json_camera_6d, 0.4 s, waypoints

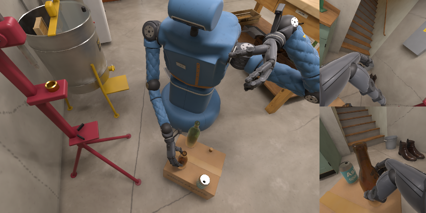R 138 337 1047, 67 64 38, -40 74 -54, 51, tips 18 13 124, 27 81 124, 6 80 125, -15 72 121. L 258 -124 525, -93 33 18, -20 -85 49, 96, tips 17 13 122, 29 -106 124, 6 -107 125, -18 -107 121. Camera 1353, -1 -59 -81
{"right": {"position": [0.138, 0.337, 1.047], "rotation": [0.627, -0.207, -0.751, -0.399, 0.742, -0.538], "gripper": 0.051, "thumb": [0.018, 0.013, 0.124], "index": [0.027, 0.081, 0.124], "middle": [0.006, 0.080, 0.125], "ring": [-0.015, 0.072, 0.121]}, "left": {"position": [0.258, -0.124, 0.525], "rotation": [-0.316, -0.421, -0.850, -0.203, -0.845, 0.494], "gripper": 0.096, "thumb": [0.017, 0.013, 0.122], "index": [0.029, -0.106, 0.124], "middle": [0.006, -0.107, 0.125], "ring": [-0.018, -0.107, 0.121]}}

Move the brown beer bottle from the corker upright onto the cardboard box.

{"right": {"position": [0.137, 0.335, 1.047], "rotation": [0.630, -0.201, -0.750, -0.399, 0.745, -0.535], "gripper": 0.036, "thumb": [0.022, 0.049, 0.114], "index": [0.025, 0.060, 0.120], "middle": [0.006, 0.066, 0.121], "ring": [-0.015, 0.072, 0.121]}, "left": {"position": [0.257, -0.123, 0.525], "rotation": [-0.317, -0.421, -0.850, -0.203, -0.845, 0.494], "gripper": 0.096, "thumb": [0.017, 0.013, 0.122], "index": [0.029, -0.106, 0.124], "middle": [0.006, -0.107, 0.125], "ring": [-0.018, -0.107, 0.121]}}
